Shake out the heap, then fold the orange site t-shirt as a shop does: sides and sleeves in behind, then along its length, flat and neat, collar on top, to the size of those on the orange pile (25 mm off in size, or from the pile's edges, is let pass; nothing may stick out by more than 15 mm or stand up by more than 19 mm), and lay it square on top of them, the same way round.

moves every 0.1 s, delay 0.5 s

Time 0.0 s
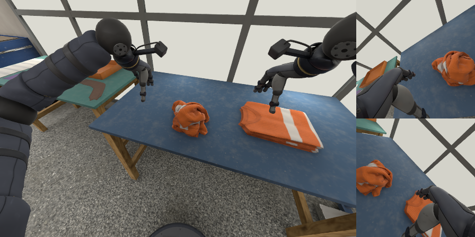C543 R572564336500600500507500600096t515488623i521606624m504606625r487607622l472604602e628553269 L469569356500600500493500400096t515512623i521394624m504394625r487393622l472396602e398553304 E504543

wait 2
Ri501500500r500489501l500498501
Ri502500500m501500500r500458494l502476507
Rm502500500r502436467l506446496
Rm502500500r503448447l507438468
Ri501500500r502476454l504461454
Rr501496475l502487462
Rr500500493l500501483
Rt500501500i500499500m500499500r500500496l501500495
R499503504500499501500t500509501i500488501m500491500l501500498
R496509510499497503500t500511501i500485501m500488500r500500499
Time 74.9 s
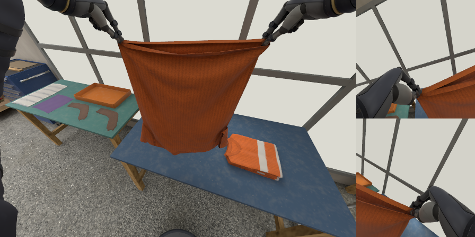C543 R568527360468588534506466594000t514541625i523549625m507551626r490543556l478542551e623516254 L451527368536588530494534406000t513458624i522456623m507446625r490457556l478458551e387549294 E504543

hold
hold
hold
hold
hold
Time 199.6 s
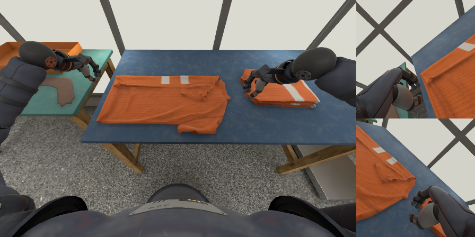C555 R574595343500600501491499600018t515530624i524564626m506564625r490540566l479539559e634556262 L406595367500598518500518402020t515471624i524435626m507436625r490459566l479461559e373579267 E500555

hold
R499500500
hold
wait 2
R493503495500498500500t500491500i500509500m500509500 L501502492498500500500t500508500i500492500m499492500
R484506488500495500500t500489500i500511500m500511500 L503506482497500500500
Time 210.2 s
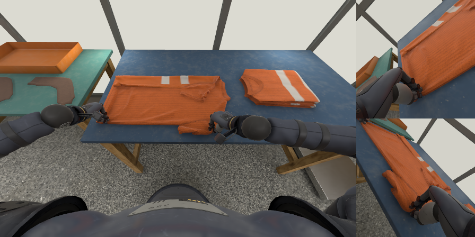C555 R539627319495600507459492591000t515538625i524550626m506548625r490543556l478542551e629570270 L412628332500600505500505400000t515461625i524454624m506454625r490457556l478458551e363568242 E500555

hold
R500499500 L500499500500501500500
hold
hold
hold
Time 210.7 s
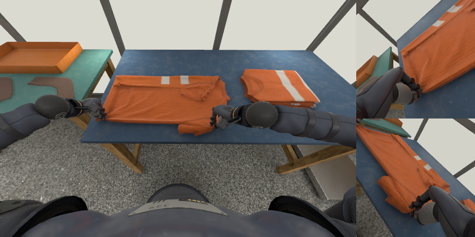C555 R539619320492600497465500594000t515538625i524550626m506548625r490543556l478542551e629567272 L412622332500600500500500400000t515461625i524453625m506454625r490457556l478458551e363569243 E500555

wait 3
R501495505500502500500 L500497503499500500500
R501490510499503501500 L499494506
R501484516498504502500 L499491511498499500500e503507511
R501480520497505502500 L499488514497499500500e505511515
R502479523497507502500 L499487515496500500500
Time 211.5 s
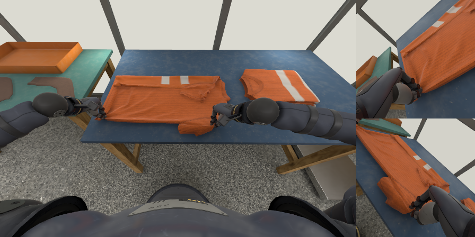C555 R539618320491600496465500594000t515538625i524550626m506548625r490543556l478542551e629566272 L412622333500600500500500400000t515461625i524453625m506454625r490457556l478458551e363569243 E500555

R501480525496507502500 L499489515496500500500
R501482526495508503500e493490514 L500490516495500500500
R501484527495508504500 L500490518495500500500
R501487529495509503500 L500492519494500500500
R501489530495509503500 L500493519494500501500
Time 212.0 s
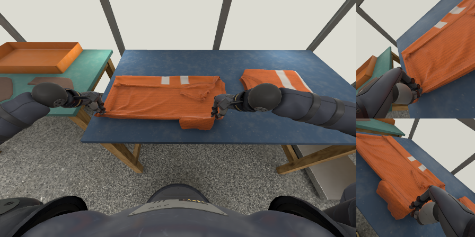C555 R540610329488599493474503596000t515538625i524550626m506548625r490543556l478542551e627564276 L411617338500600495501495400000t515460625i524453625m506454625r490457556l478458551e365574250 E500555

R501493530496509503500 L500495519495500501500
R501496530496509503500 L500497519495500500500
R501498531496509503500 L500499519494500500500
R501501531495509502500 L501501520494500500500
R501505531495508501500 L501503520494500500500
